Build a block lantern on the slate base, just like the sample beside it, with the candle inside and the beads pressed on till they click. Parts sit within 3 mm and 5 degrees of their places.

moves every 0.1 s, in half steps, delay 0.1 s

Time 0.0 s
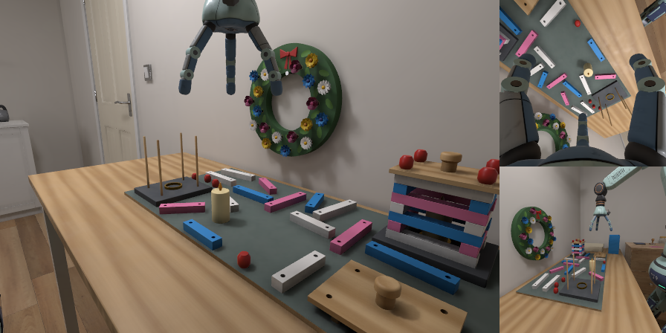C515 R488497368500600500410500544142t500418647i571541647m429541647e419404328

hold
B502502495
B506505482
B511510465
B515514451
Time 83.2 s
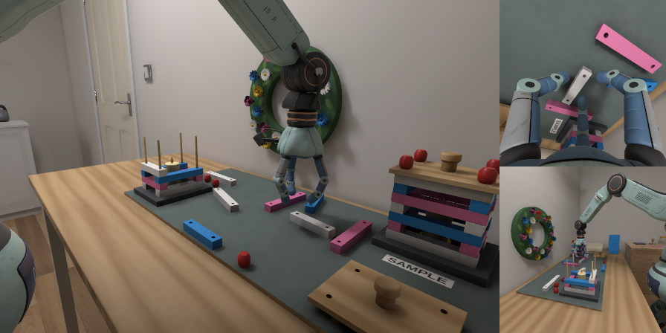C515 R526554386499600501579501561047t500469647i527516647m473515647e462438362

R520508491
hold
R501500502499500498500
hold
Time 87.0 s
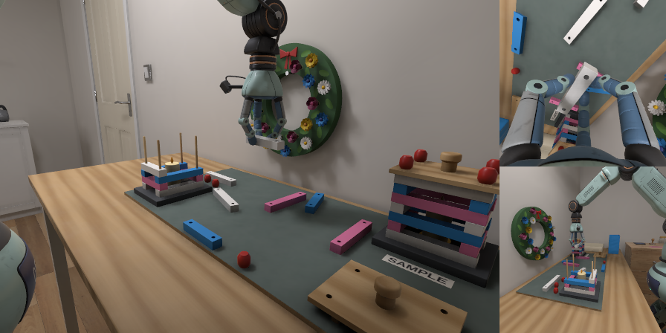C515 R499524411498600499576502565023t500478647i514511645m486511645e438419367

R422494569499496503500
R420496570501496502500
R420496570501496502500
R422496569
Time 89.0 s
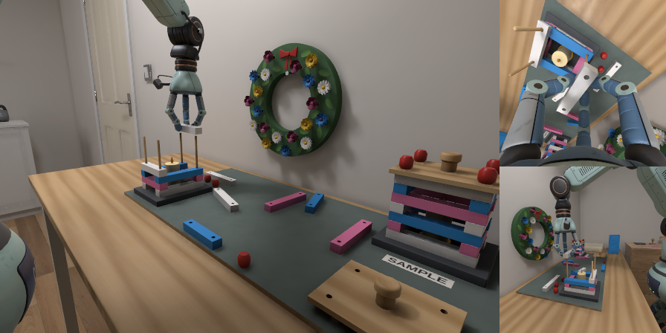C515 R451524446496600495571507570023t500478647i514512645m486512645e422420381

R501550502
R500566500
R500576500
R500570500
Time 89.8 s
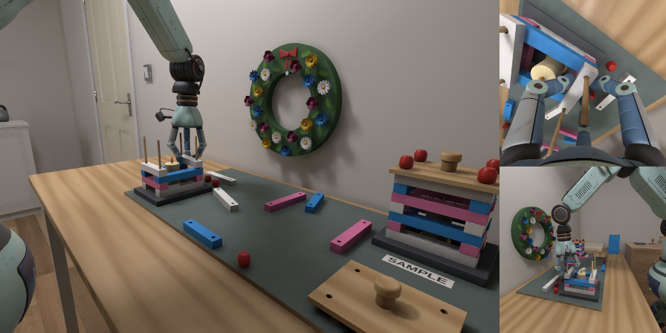C515 R451547446496600494571507570023t500477647i514512645m486512645e426429390

Rt500492500i513504502m487504502
hold
Ri503501500m497501500
hold
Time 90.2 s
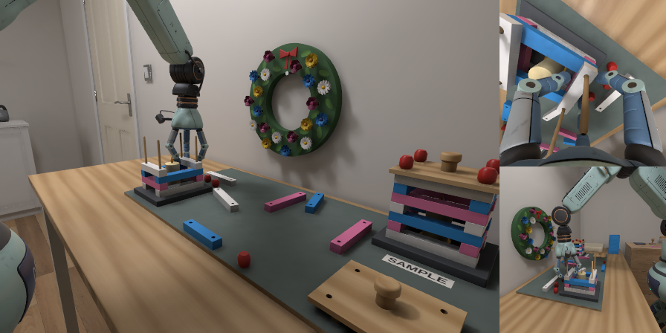C515 R451547446496600494571507570046t500469647i527515647m473515647e426429390

hold
R500470500
R500438500
R499412498500498500500
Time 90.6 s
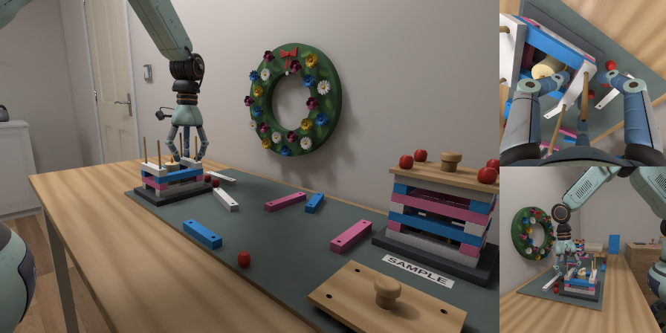C515 R452541446496600494571507570046t500469647i527515646m473515646e425426387

R499398498500492500500
R502392499500480500500
R505394497500468500500
R516400491500462500500
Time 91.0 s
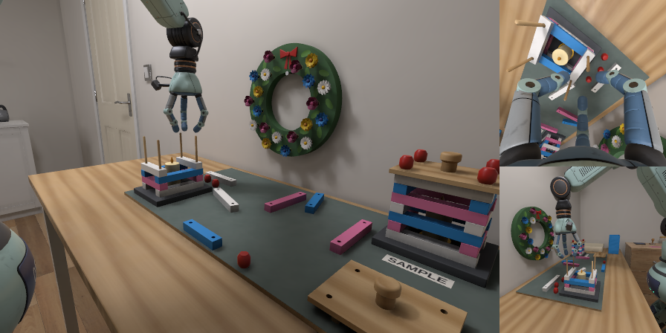C515 R452518446497600494561506579046t500469647i527515646m473515646e421418379

R534406483502462499500
R560436471502462499500
R581472460500462500500
R592506456500462500500
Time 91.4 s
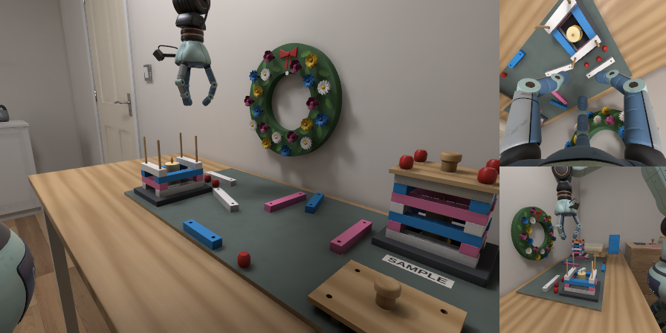C515 R464504440499600495536505593046t500469647i527515646m473515646e422414373

R592528456502462499500
R587540459502462499500
R587546459501462497500
R589548458501462497500
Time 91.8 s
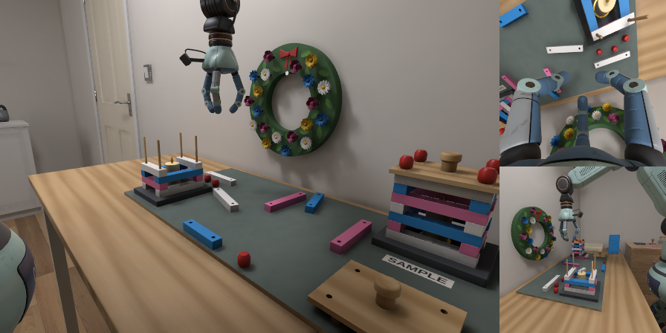C515 R483512430500600496507504600046t500469647i527515646m473515646e430418372

R586546457502462499500
R586546457502460499500
R584548458502460499500
R582552459502462499500
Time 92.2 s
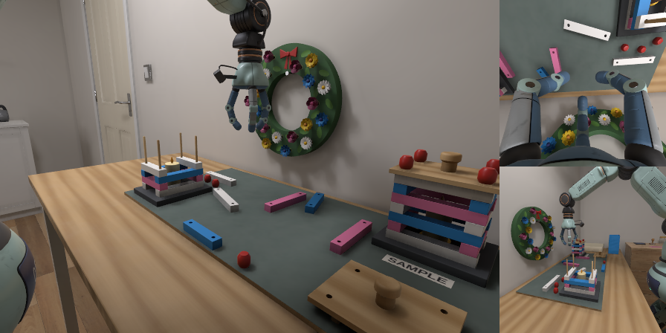C515 R502522421500600498478502598046t500469647i527515646m473515646e441424372

R579558461502462499500
R568572467502462499500
R556584473502462499500
R539592483502462499500
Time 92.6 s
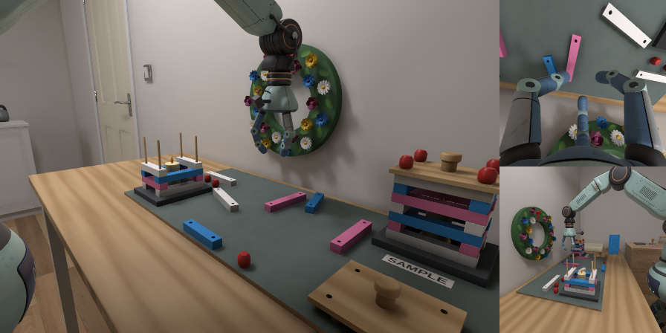C515 R517537414500600500451500587046t500469647i527515646m473515646e452434372

R522594490500466500500
R509578495500476500500
R503556498502488499500
R499528498
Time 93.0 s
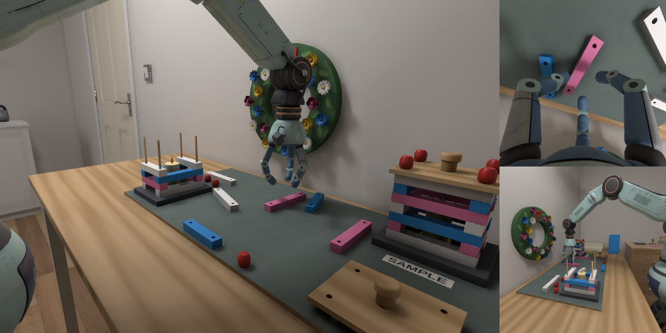C515 R520554412499600500436499577046t500469647i527515646m473515646e459443374

hold
hold
hold
hold
R502528503497500499500
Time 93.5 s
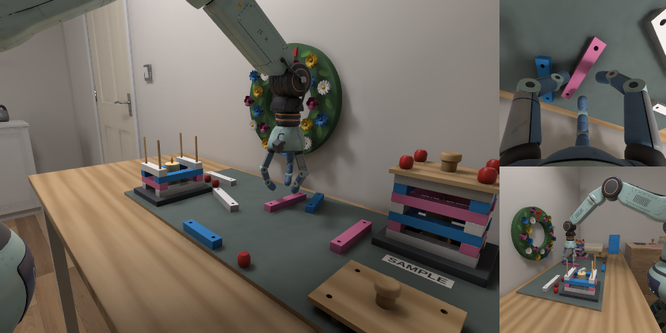C515 R520555412500600501436499577046t500469647i527515646m473515646e459444374

R503552505t500506499i496498500m504498500
R503550505
R501530502t500506499i496498500
R499514498t500504500i496498500m504498500
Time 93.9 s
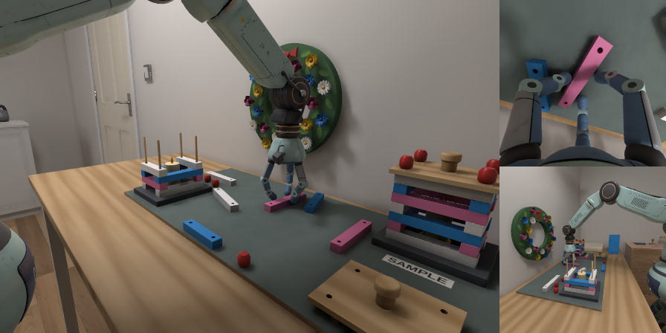C515 R520564413500600499436500577038t500474646i524514646m476514646e461450377

Rt500504500i496498500m504498500
Rt500504500i496498500
Rt500499500i496497500m504498500
Ri501500500m504497500
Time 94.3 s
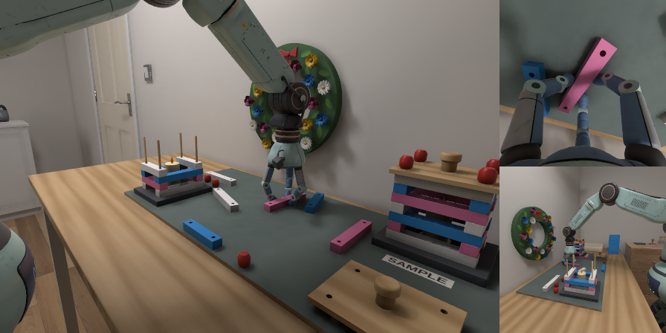C515 R520565413500600499436500577031t500477647i520512647m479513646e461450377

Rm504497500
Rm504497500
Rt500502499i497498499m501498499
R500496500t500506498i492495497m504497497
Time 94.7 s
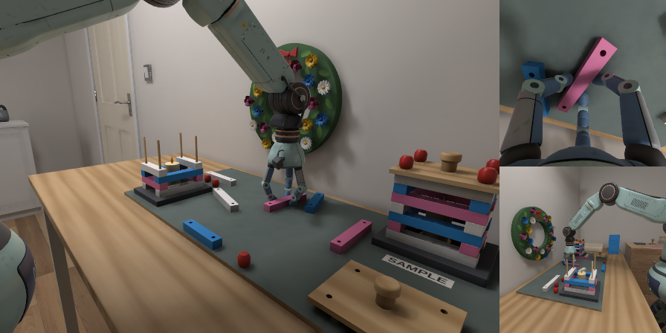C515 R520565413500600499436500577030t500475647i521512647m483510647e461450377

R500472500t500508497i490494496m506495496
R500442500i494496497
R498414501i498497499
R492400502500498500500i500496500m503495499
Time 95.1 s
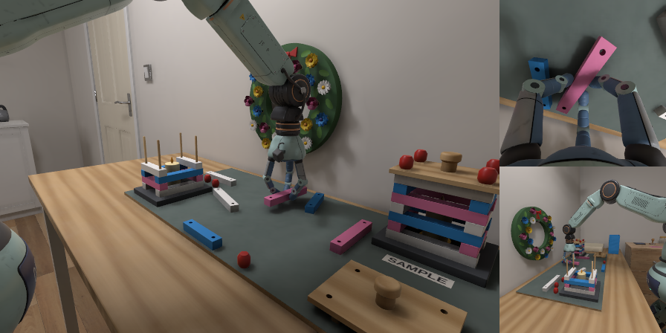C515 R520556413500600499436500577023t500476646i514510644m486510645e458443375

R481392504m502495499
R469394506501498502500
R450406509499498503500
R433418515498496501500i500495499m501494498
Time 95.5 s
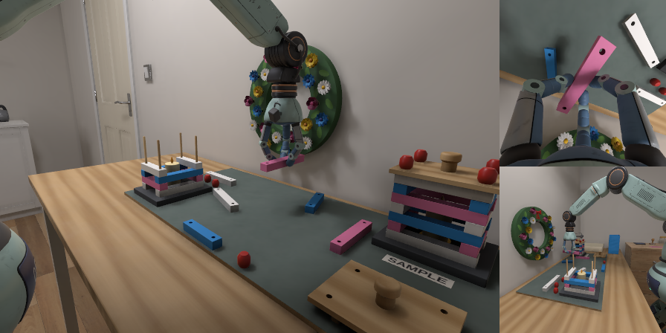C515 R515534414500600500435500576023t500476646i515510645m487510645e449430371

R416438517
R403456520501498502500i496497498m504496498
R399474520501498502500
R394486523499498503500
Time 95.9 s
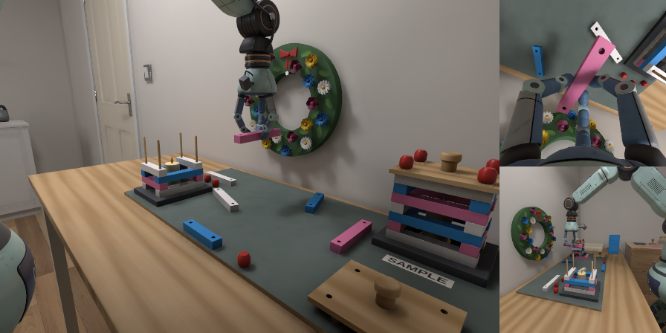C515 R496521418500600500434500575023t500476646i514510645m487510645e435418368

R394496523499498503500
R392500524
R394502523501496502500i499496499m502495498
R395502522
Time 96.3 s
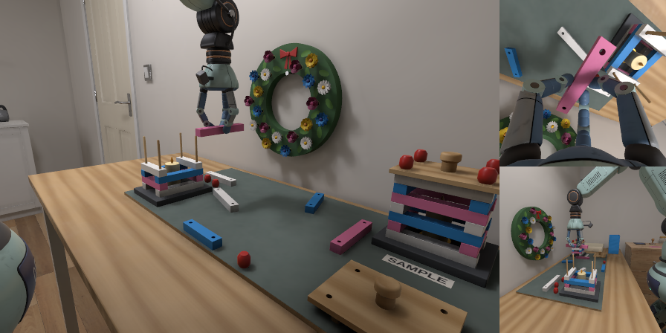C515 R473520423500600500432500574021t500476646i513510645m488510645e424412366

R397502521
R403502520499498503500
R422502516
R449500510
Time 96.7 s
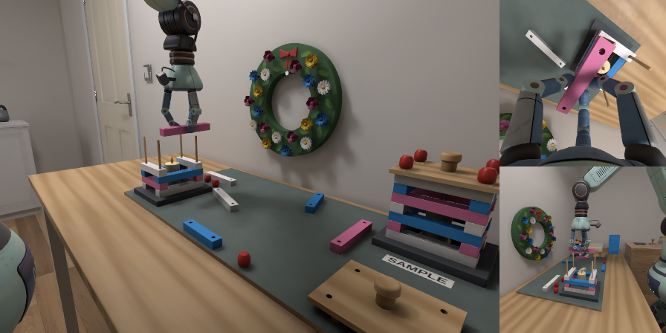C515 R451521427500600500431500572021t500476646i513510645m488510645e416409365

R475500505
Ri499495499m501495499
hold
Ri497497498m502496498
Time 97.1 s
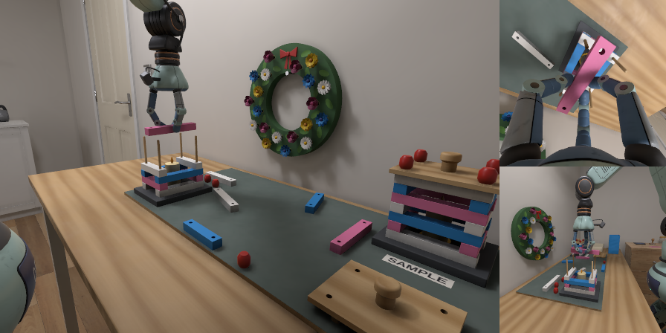C515 R446521428499600500431500572021t500476646i514509645m488510645e415408365

R500500500500498500500
hold
hold
R515506498496500500500
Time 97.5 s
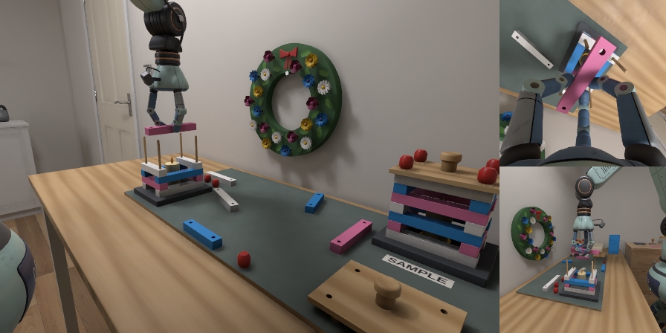C515 R446521428499600500430500572021t500476646i512510644m488510644e415408365

R528514496489498501500i499496499
R521522497
R506528499497500499500
R499546498
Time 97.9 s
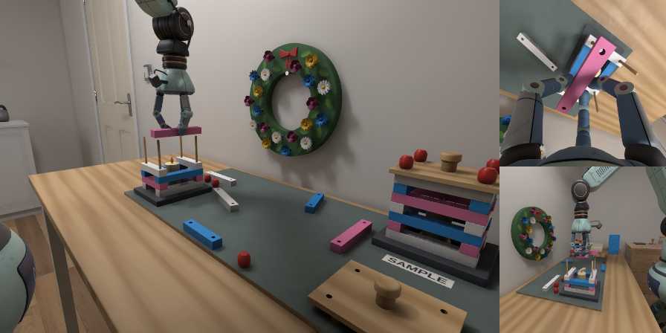C515 R450525427498600495430503571021t500476646i513510644m488510644e418411369

R500564500
R501574502
R501570502t500505498i500497499m501497499
R500546500t500502500i500499500m500499500
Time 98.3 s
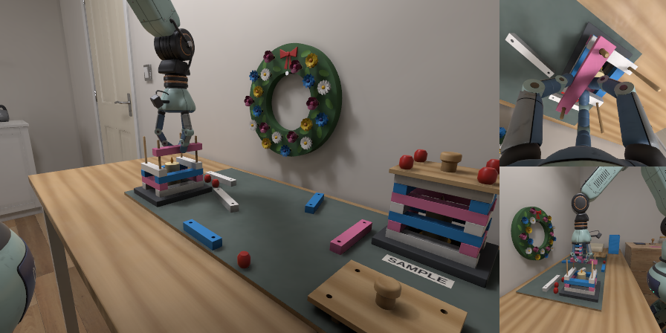C515 R450538427499600494430503571021t500476646i513510644m488510644e422416376

R500520500t500499500i501501500m499501500
R500506500t500497500i503502500m497502500
Rt500495499i505503500m495502500
Rt500492499i511505501m488505501
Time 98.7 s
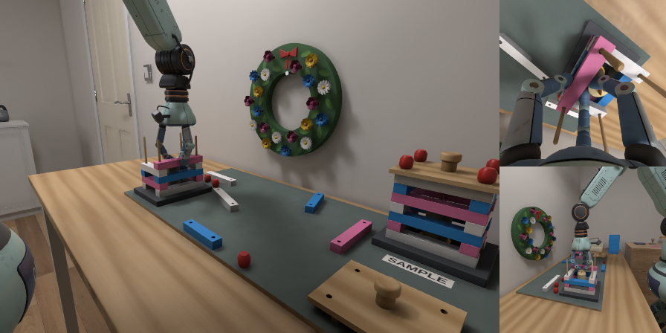C515 R450543427499600495430503571025t500473646i514511644m487511644e423418377

Rt500496500i510504502m489504502
Rt500499501i508502502m491503502
Ri505501501
R500494500m497501501
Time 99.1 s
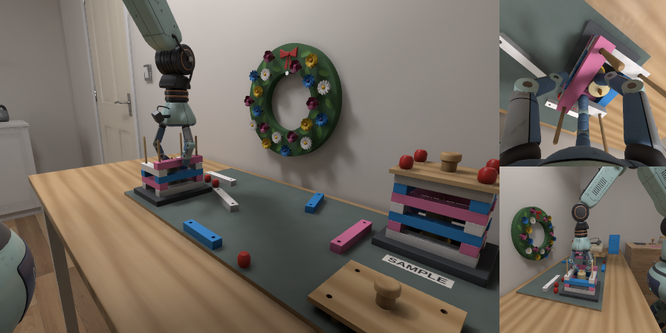C515 R450543427499600495430503571044t500468647i525515646m475515646e423418377

R500470500
R501442497
R511422491
R527416483i501500500m499500500
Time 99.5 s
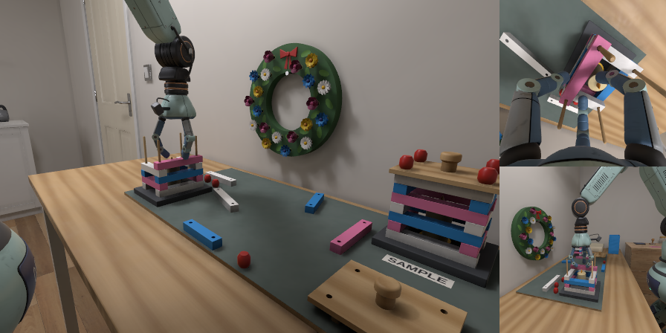C515 R450534427499600495430503571046t500469647i527516646m474516647e420413371

R554450465500500500500
R579494449
R591522442500500500500
R591530442502500499500
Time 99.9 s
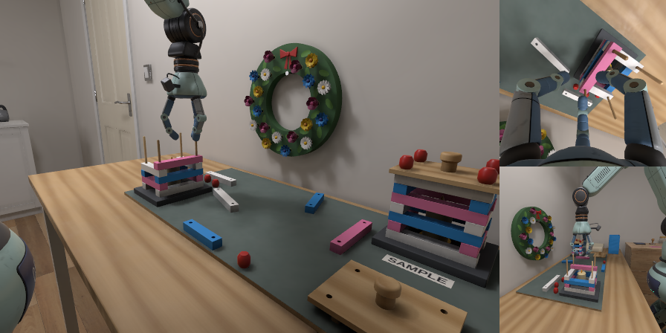C515 R463526418499600495430502571047t500469647i527516646m473516647e424412366

R590532443
R590532443
R591534442
R589532441501500497500
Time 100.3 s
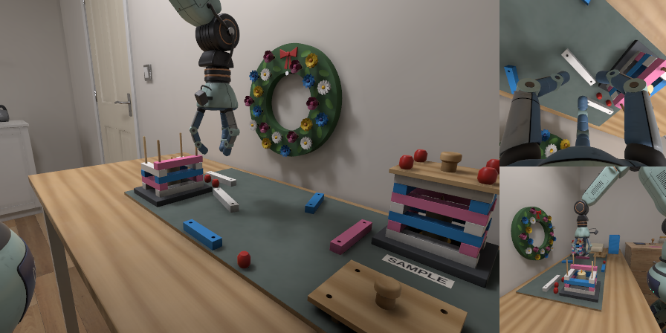C515 R483533406498600497430501571047t500469647i527516646m473516647e434416365

R589532441
R589532441502500499500
R590532443502498499500
R590532443
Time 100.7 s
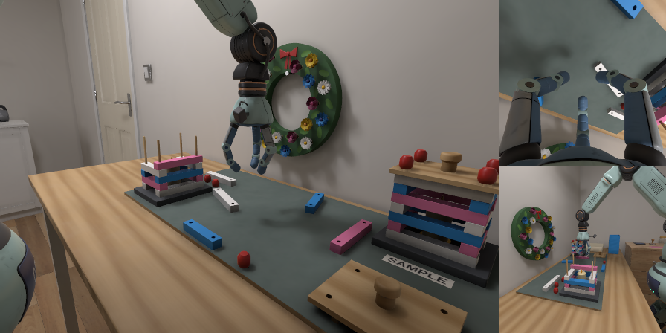C515 R502540393498600498430500571047t500469647i527516646m473516647e446423363

R587532442501500497500
R589532441
R590532443
R590532443502500499500
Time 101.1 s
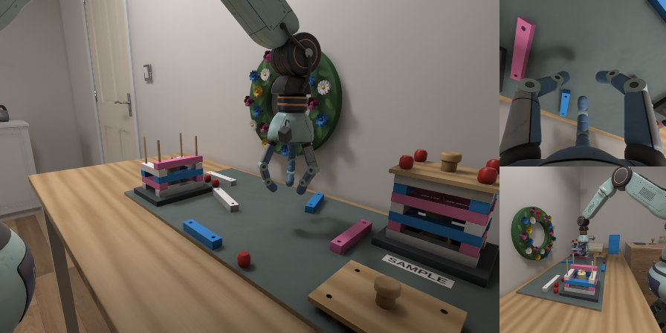C515 R522547381499600499429500571047t500469647i527516646m473516647e459433359

R586532445
R580530446
R562522459501500497500
R543516471
